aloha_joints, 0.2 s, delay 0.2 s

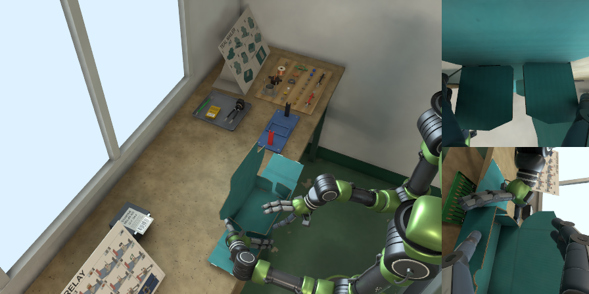R joints -31 -9 124 4 -85 -6, 485 52 928, 73 58 -35, 28 21 94, 118, tips 0 -68 146, 12 67 147, -12 67 147. L joints 8 4 89 65 -58 169, 558 83 837, 2 -85 -52, 99 -5 12, 126, tips 0 106 124, 12 -102 129, -12 -102 129. Torso joints 597. Base. Camera 249 864 2243, 32 -58 -75, -88 -48 0
[0.137, 0.066, 1.554, 1.142, -1.005, 2.954, 1.00, 0.000, 0.106, 0.124, 0.012, -0.102, 0.129, -0.012, -0.102, 0.129, -0.545, -0.163, 2.166, 0.069, -1.487, -0.111, 0.93, 0.000, -0.068, 0.146, 0.012, 0.067, 0.147, -0.012, 0.067, 0.147, 0.597, 0.000, 0.000, 0.000]

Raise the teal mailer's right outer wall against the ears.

[0.136, 0.064, 1.556, 1.143, -1.002, 2.952, 1.00, 0.000, 0.103, 0.126, 0.012, -0.089, 0.137, -0.012, -0.089, 0.137, -0.545, -0.164, 2.165, 0.068, -1.481, -0.112, 0.92, 0.000, -0.066, 0.146, 0.012, 0.067, 0.147, -0.012, 0.067, 0.147, 0.597, 0.000, 0.000, 0.000]
